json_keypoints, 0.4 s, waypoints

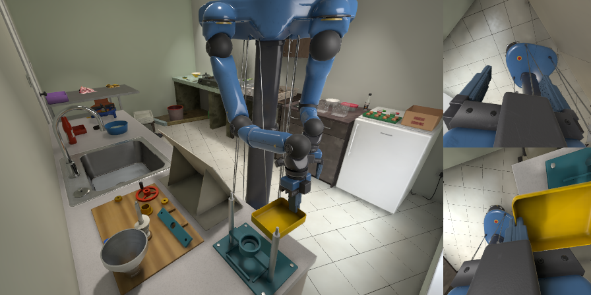R 498 128 118, 9 9 -99, 72 -70 1, 2. L 226 205 77, 10 0 -99, 0 -100 0, 94. Base. Camera 1078 6 634, -87 -19 -46, -21 98 -2
{"right": {"points": [486.4, 118.1, 236.8, 489.9, 136.0, 117.7, 505.6, 120.7, 117.9]}, "left": {"points": [214.3, 206.0, 196.1, 226.3, 148.5, 77.0, 226.4, 262.5, 76.5]}, "base": [0.0, 0.0, 0.000]}

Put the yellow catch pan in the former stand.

{"right": {"points": [484.9, 104.4, 173.4, 486.4, 123.0, 54.3, 504.0, 108.3, 54.4]}, "left": {"points": [215.5, 205.1, 196.2, 226.5, 148.4, 76.6, 226.5, 262.4, 76.8]}, "base": [-0.2, 0.5, 0.000]}
